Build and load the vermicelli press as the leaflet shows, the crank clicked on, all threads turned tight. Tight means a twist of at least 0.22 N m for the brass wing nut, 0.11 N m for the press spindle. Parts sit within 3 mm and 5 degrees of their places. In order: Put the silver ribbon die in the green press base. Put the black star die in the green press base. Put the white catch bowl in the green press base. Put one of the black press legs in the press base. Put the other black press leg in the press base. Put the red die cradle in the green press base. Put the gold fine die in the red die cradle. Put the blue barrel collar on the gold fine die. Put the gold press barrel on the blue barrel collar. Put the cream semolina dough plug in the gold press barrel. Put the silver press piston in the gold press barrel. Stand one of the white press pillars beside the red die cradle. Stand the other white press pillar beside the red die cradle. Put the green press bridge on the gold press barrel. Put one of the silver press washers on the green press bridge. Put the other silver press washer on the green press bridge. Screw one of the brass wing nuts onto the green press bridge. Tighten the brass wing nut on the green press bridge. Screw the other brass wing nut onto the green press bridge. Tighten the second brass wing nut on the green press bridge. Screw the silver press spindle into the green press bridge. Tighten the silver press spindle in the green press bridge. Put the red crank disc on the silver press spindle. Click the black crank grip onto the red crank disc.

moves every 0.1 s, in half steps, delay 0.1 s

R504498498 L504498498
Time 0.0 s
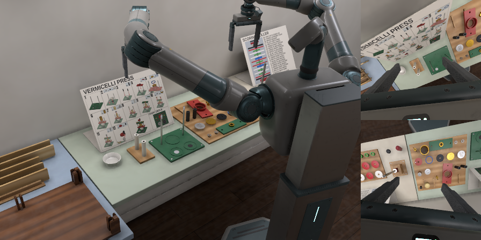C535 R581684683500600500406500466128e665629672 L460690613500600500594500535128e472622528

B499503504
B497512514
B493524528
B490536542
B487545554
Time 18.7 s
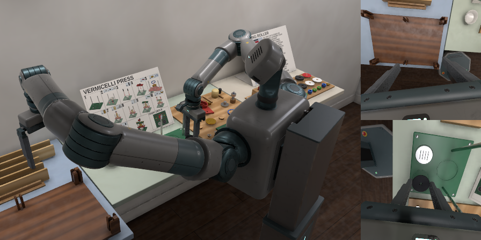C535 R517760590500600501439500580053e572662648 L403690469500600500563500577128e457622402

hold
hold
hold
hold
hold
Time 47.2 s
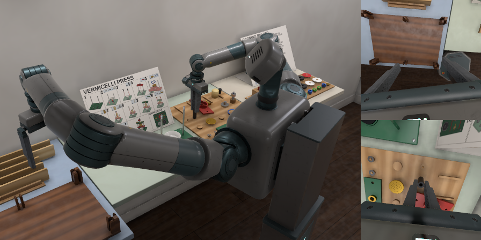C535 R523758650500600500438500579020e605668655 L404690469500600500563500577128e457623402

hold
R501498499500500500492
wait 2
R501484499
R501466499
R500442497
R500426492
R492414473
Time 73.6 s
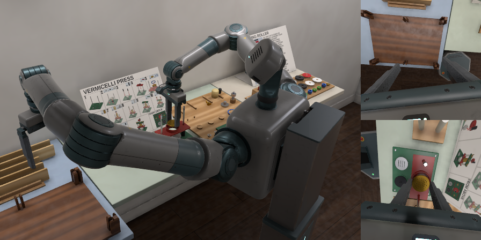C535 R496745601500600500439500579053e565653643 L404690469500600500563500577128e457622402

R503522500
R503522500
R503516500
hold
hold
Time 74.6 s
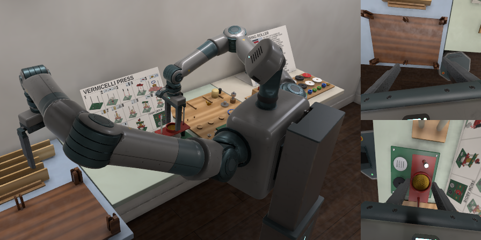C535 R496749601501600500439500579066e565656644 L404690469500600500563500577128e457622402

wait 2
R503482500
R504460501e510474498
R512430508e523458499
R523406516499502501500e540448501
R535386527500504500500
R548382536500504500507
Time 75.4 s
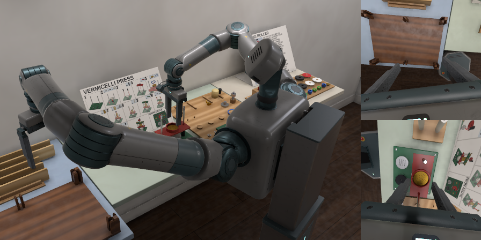C535 R497740602500600500439500580066e568650644 L404690469500600500563500577128e457622402

R567400551500506500500
R587432565500508500500
R603472577500510500500e620504529
R610506584500510500500e626522528
R611528586499510499500e626534525
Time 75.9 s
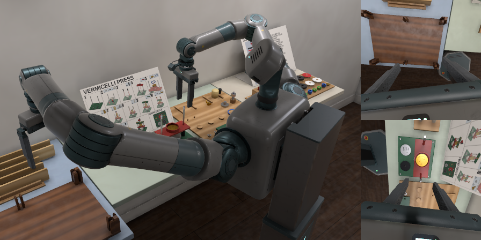C535 R510722612499600500443500582073e588644647 L404690469500600500563500577128e457622402

R610538584500510497500
R610542584500510497500
R610544584501510499500
R610546584500510500500
R610544584500510500500e620550493
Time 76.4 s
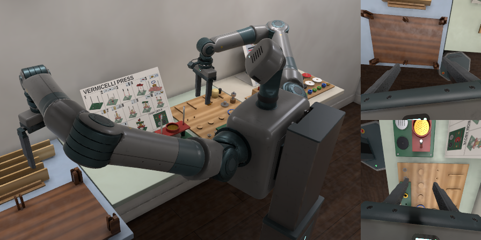C535 R533729630500600500449500586073e615652652 L404690469500600500563500577128e457622402

R610544584501510499500
R609544586501510499500
R609544583501510499500
R607544584501508499500
R604542579501508499500
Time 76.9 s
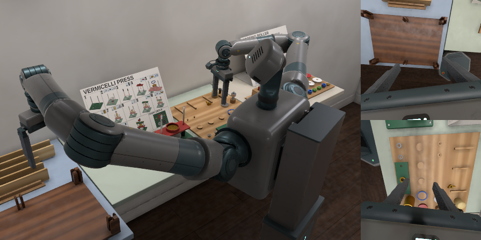C535 R555739648500600499456500590073e640664649 L404690470500600500563500577128e457623403

R597540575501508499500
R579532559501508499500
R560524544
R535512527
hold
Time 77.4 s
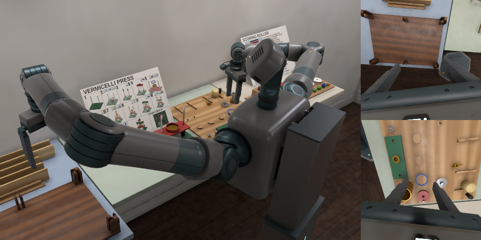C535 R573747662500600499460501592073e656673644 L404690470500600500563500577128e457622403

R506500503
hold
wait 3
R500498497
hold
hold
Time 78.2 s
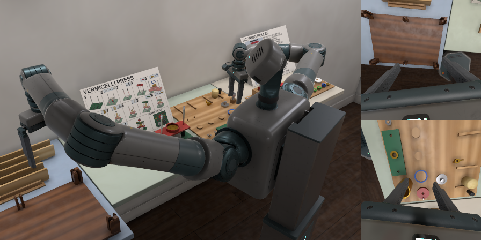C535 R575748664501600500461500592073e657673643 L404690470500600500563500577128e457622403

R500498497
hold
hold
R501514499
R501530499e499500501
R501552499e497502503
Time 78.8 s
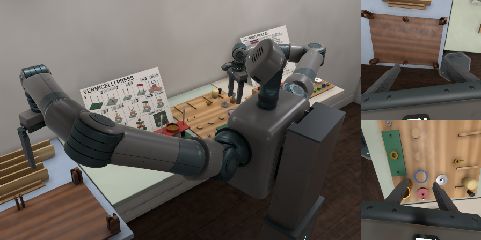C535 R575749663501600500461500592073e657673643 L404690470500600500563500577128e457622403

R501566499e493504505
R501572499e489506506
R501572499e492508506
R501560499e489508506
R501546499e489508506
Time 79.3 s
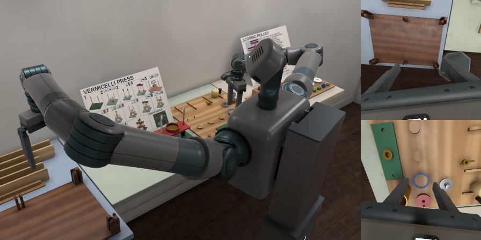C535 R575762663501600500461501592073e655675644 L404690470500600500563500577128e457622403

Re494502503
R503512500
hold
R501500499500500503477
hold
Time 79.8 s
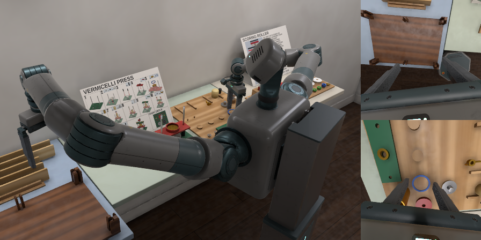C535 R575767663501600500461500592073e654675645 L404690470500600500563500577128e457622403

hold
hold
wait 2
R500482500
R500464500
R500440500
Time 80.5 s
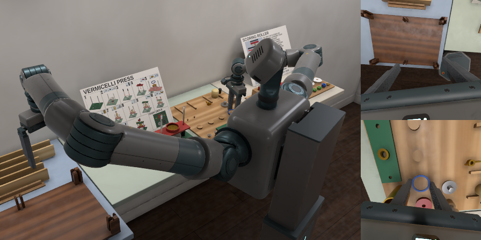C535 R575767663500600500461500592054e655676644 L404690470500600500563500577128e457622403

R501424499
R501412499
R497408494
R478410480
R457416461500496497500e464464516
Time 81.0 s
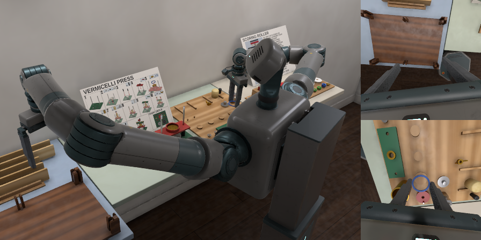C535 R574752663499600500461500592054e657674643 L404690470500600500563500577128e457622403

R431430442500494497500e439452525
R412444428500490497500
R403454419500490500500
R400458417499490501500
R401458415499490501500e395446523
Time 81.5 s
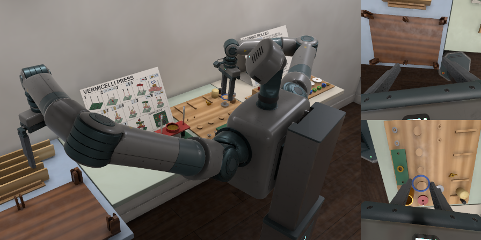C535 R561738653501600501457500590054e645666647 L404690470500600500563500577128e457622403

R401458415499490501500
R398458415499490501500
R398458415499490501500
R398460415499490501500e376448503
R400460417499490501500e374450496
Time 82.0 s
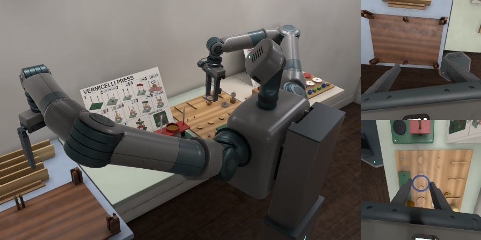C535 R542731637500600500451500587054e623655651 L404690470500600500563500577128e457622403

R400460417499490501500e373446487
R397460417499490501500e375454483
R398468415500490500500e372460478
R397478414500490500500e368468472
R397490414499490501500
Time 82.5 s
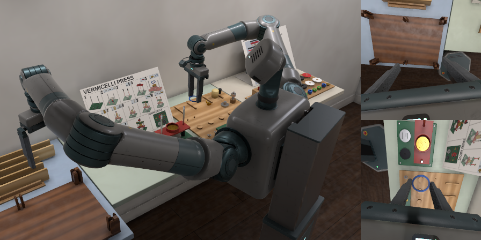C535 R518722619501600500444500583054e597644649 L404690469500600500563500577128e457622402

R400504417499490501500
R419542434
R443580453500494503500
R466608469e435554494
R479610481e452554499
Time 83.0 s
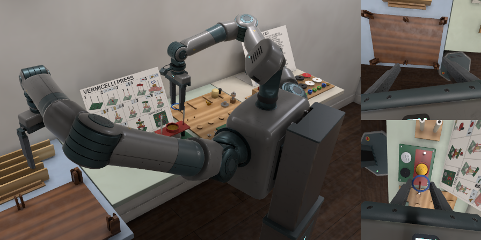C535 R500724604501600500440501580054e573644643 L403690469500600500563500577128e457622402

R488592486
R494568492
R497540494
R500518497500498500500
hold
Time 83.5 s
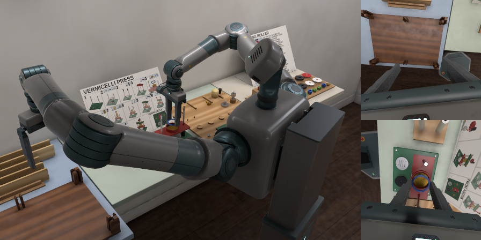C535 R496744600500600500439500579054e565653643 L404690469500600500563500577128e457622402

hold
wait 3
R504498501
hold
R506498503
hold
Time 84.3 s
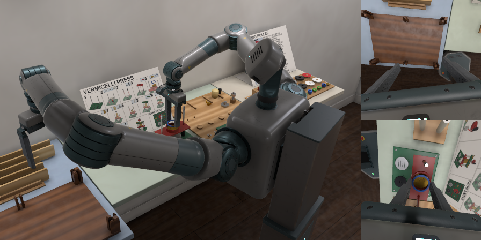C535 R496745600500600500438500579054e565653643 L404690469500600500563500577128e457622402

hold
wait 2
R501508501
R500514500
R503520500
R503520500
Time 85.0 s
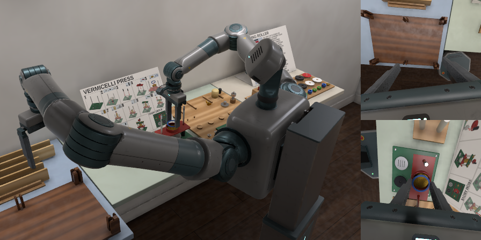C535 R496746601500600500438500579054e565654643 L404690469500600500563500577128e457622402

hold
R503506500
hold
hold
R503498500500500500513
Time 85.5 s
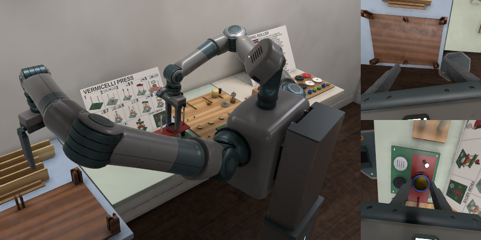C535 R496749601500600500438500579054e565655644 L404690469500600500563500577128e457622402

hold
hold
hold
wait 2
R503482500
R504464501
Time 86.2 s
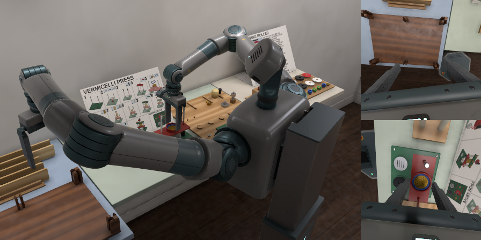C535 R496749601501600500438500579067e565655644 L404690469500600500563500577128e457622402

R512434505
R523412510e537450501
R536390520
R549384526500500500506
R571398538
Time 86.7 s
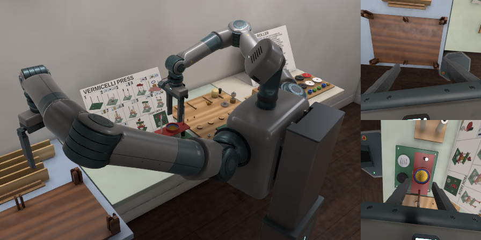C535 R498736602500600500438500579067e570648644 L404690469500600500563500577128e457622402

R590426550
R606462559e622496527
R616494565e627514527
R621518567e630532527
R621528567e631542522
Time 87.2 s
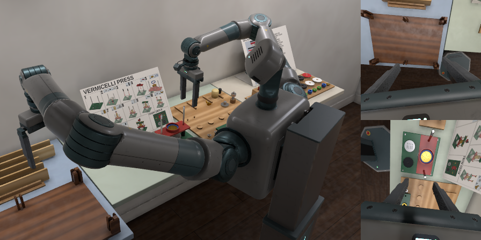C535 R516722612500600500438500579073e593643648 L404690469500600500563500577128e457622402

R619534565e634548517
R619536565e633550508
R619536565e637552501
R619536565
R619536565
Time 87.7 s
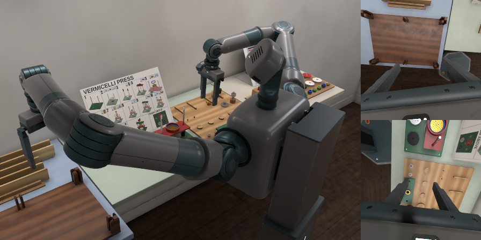C535 R540729626500600500438500579073e621653651 L404690469500600500563500577128e457622402

R620536564
R620536564
R619536565
R619536565
R618536564
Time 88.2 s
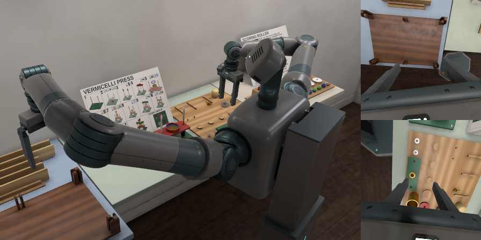C535 R564737640500600499438500579073e649667646 L404690470500600500563500577128e457622402

R612534561
R605530558
R586524546
R564518534
R538510518
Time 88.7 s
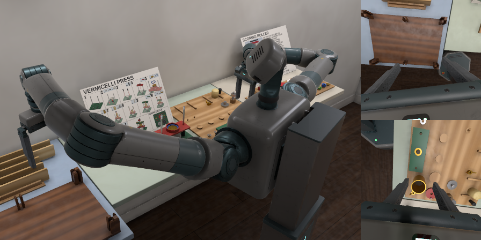C535 R586743652500600499438500579073e670679635 L404690470500600500563500577128e457622403

hold
hold
hold
R501498499
hold
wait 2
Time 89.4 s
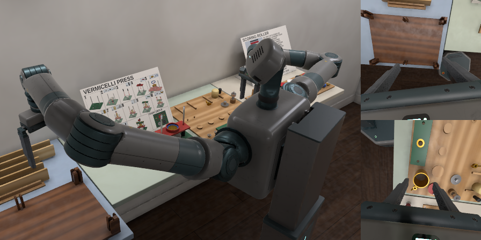C535 R591745655501600500438500579073e673681633 L404690470500600500563500577128e457622403

R500498497
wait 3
R500514500
R500530500
R501550499
R501560499
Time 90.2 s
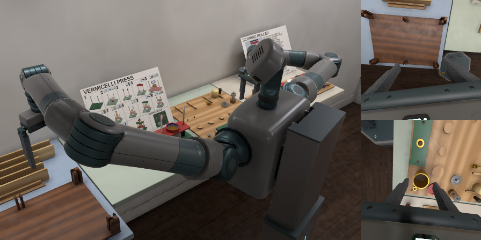C535 R590747655501600500438500579073e672681633 L404690470500600500563500577128e457622403

R501556499
R501544499
R501526499
hold
hold
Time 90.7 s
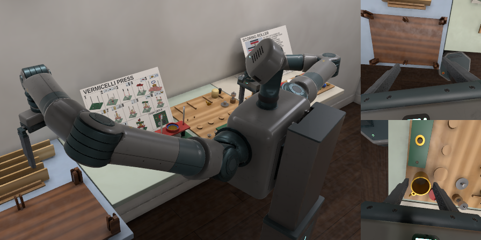C535 R591757655501600500438501579073e672681633 L404690470500600500563500577128e457622403

R501498499501500501476
hold
hold
hold
hold
R501498499500500500494
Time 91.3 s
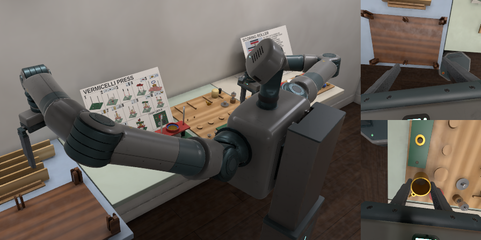C535 R591758655500600500438500579054e672681633 L404690470500600500563500577128e457622403

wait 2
R501480499
R500462497
R494436495
R485420489
R458418475
